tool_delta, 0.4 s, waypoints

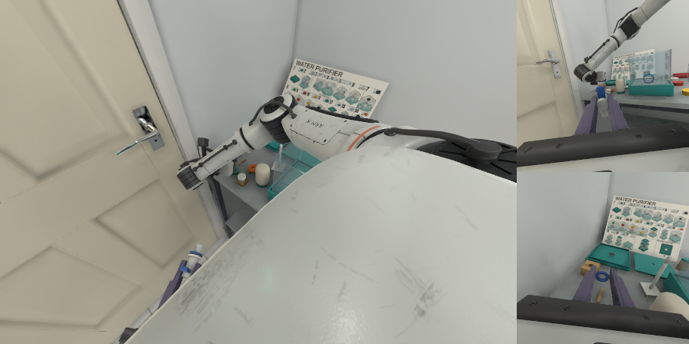R -76 486 555, 44 31 84, 88 0 -47, 31. L -154 461 115, 20 0 98, 98 0 -20, 23. Base. Head -49 49. Camera 571, 0 75 66, 100 0 0

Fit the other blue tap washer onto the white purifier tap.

R643494439536501487497 L500500500500500500478 B500500500
